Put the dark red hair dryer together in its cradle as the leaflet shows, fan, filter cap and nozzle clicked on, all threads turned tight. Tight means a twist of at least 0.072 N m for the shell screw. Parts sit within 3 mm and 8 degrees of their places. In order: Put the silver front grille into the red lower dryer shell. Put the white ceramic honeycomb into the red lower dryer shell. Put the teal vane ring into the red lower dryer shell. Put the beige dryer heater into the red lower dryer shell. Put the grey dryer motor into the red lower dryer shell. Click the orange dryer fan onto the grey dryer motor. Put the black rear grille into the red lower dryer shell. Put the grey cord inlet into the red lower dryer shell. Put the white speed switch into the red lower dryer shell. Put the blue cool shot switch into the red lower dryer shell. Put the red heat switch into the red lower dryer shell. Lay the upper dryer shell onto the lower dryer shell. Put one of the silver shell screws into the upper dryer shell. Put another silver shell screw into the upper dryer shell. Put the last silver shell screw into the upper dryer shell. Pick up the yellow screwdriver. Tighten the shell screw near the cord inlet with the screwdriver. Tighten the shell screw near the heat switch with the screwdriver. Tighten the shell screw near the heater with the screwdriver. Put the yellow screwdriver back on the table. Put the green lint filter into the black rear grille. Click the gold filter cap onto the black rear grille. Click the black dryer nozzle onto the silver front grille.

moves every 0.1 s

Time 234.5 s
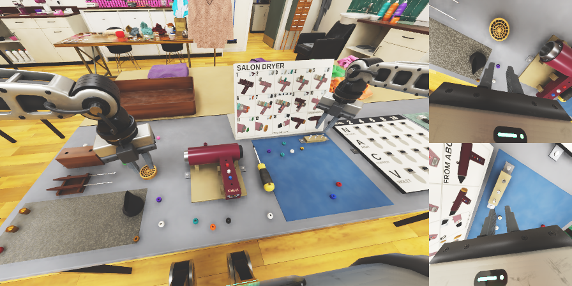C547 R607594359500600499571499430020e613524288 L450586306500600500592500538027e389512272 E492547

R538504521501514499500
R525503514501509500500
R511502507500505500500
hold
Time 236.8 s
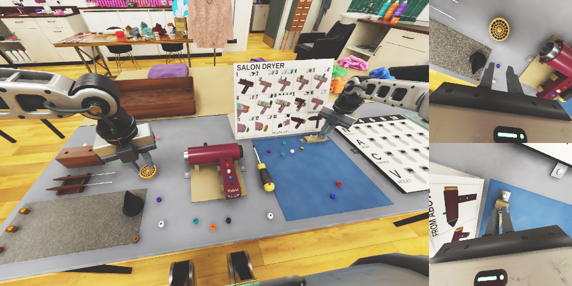C547 R616607363500600500562500422008e607532295 L450585306500600500592500538027e389512272 E492547

R500495500
R499488500500499500500
R494477497500498500500
R486471491500496500500
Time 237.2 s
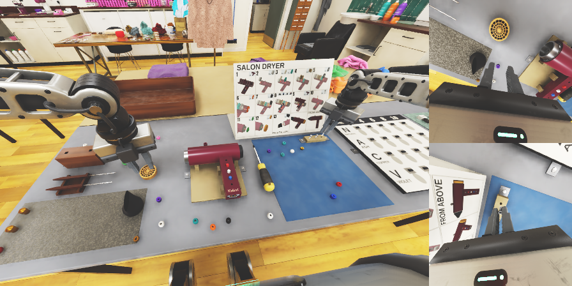C547 R614600363501600500564500423008e608529293 L450585306500600500592500538027e389512272 E492547

R470477481500491500500
R455488473500487500500
R448495469499485501500e513491482
R446496468499485501500
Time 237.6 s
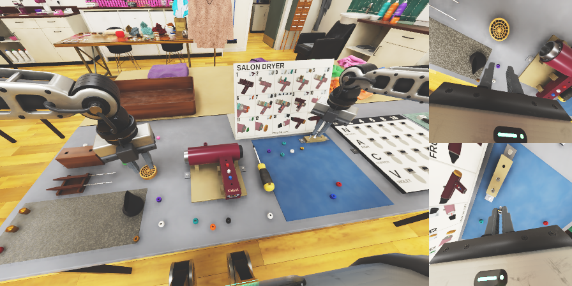C547 R596595351501600500577500436008e615524284 L450586306500600500592500538027e389512272 E492547

R446495468499485501500
R446495468499484500500
R446495469499484500500
R446495469500485501500
